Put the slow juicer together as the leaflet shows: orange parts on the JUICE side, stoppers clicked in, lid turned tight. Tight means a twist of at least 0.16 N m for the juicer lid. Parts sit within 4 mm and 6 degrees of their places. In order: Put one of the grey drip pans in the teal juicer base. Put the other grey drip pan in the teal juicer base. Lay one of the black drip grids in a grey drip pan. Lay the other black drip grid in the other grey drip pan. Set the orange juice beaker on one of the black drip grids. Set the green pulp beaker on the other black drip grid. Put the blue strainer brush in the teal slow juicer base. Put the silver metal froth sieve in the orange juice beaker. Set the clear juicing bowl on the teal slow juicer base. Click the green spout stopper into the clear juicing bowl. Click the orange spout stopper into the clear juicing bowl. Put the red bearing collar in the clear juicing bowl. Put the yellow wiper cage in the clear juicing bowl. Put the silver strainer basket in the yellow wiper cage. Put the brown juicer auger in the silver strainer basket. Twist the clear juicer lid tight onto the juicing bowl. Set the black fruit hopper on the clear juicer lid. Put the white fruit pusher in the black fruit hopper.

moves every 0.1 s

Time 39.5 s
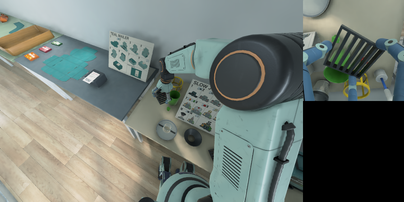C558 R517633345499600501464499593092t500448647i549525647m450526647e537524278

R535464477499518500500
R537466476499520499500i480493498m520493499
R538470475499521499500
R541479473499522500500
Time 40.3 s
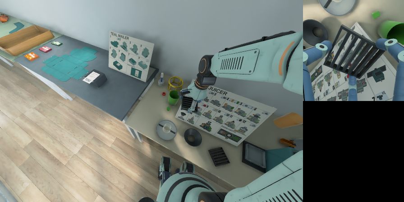C558 R553619321499600500530500595092t500448647i549525647m450526647e551508251

R546505469500524499500
R546506469500525499500
R545506470499525499500
R546506470499525499500
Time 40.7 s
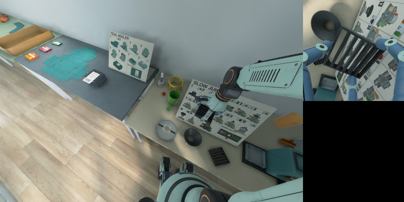C558 R573622307499600500563500577092t500448647i549525647m450526647e553505244

R546505470499524499500
R545505469499524499500
R545506469500525499500
R546506469500525499500
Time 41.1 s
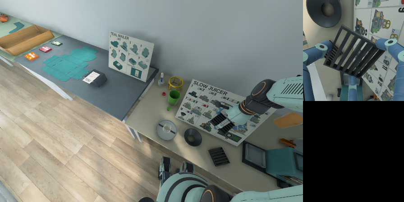C558 R593624294499600501587501549092t500448647i549525647m450526647e555505241

R546506469499524499500i479494498m520494499
R546507469499525499500
R546507470499525499500
R546509470499524499500t500507500
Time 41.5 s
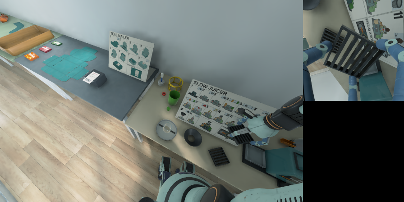C558 R612627280499600500599501513093t500449646i548526647m450526647e561506242

R545513470499524499500m521493498
R543520472499523499500
R540527473499521499500m521494498
R536533476499519499500
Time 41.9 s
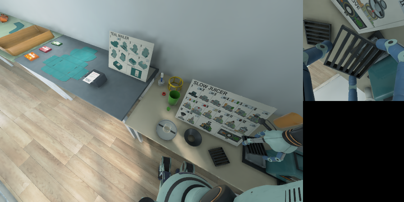C558 R630636268499600500598501480092t500449647i548526647m450527647e574510246

R533536478499518499500
R531536480500516498500
R528533482500514498500
R521525486499511499500
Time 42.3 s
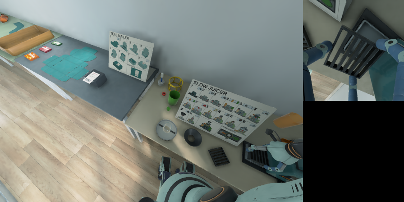C558 R643651260499600500590501457092t500449647i548526647m450527647e591519248

R514517491499508499500
R507509496500504499500
hold
hold
R500500500
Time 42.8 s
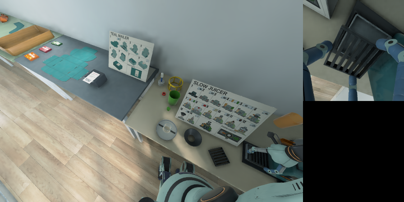C558 R646654258500600500588500452092t500449647i548526647m450527647e596522248

hold
R503502501499500499500
R507504503497500499500i479494498
R511507505495500499500
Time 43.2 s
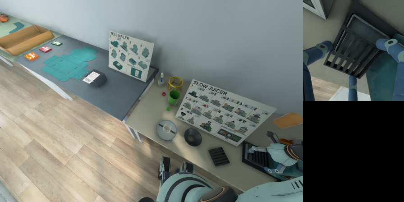C558 R648655259501600497588498452092t500449647i548526647m450527647e597523249

R513508506494500498500m522495498
R511509505495500498500
R507509503i480494498m521495498
R503508501499500499500
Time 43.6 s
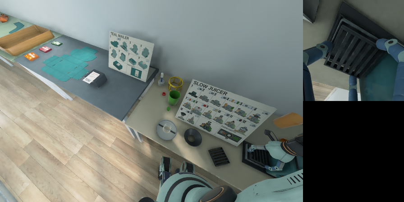C558 R652659260503600491588493453092t500449647i549526647m450527647e601527253

R500507500
R499505502i479494498m521494498
R499502503
R499500504501500500500
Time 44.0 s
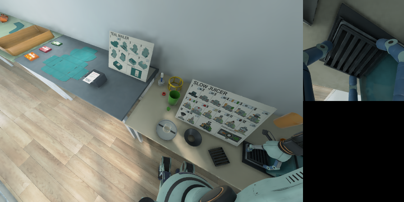C558 R652661261503600491588493453092t500449647i549526647m450527647e602529254

R499500504502500501500
R499502501504500502500
R500503499506500502500
R501503498506500501500
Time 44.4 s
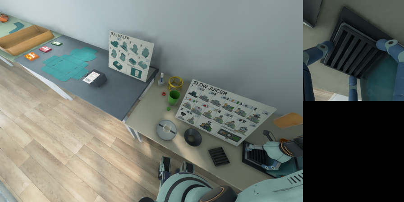C558 R651662261501600497588498452093t500450647i548527647m450528647e603529253

R502503498505500501500
R501502498
R501502498m522495499
hold
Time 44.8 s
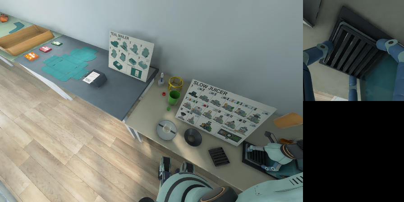C558 R652662261500600500588500452092t500449647i548527647m450527646e604529251

hold
hold
hold
Rt500503500i490497500m511497500
Rt500499500i500500501m500499500
